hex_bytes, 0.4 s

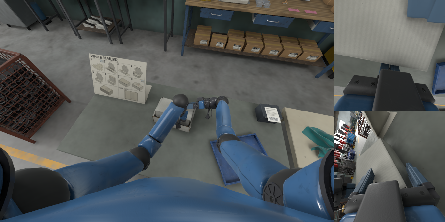R 138 756 515, -87 46 20, 48 63 61, 93. L 65 748 380, -1 100 -1, 96 0 -28, 7. Base. Head 0 58. Camera 841, 0 85 53, 100 0 0

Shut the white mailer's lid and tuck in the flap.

7E68078108008008000458067FD8027EE80D804E87800800800800800
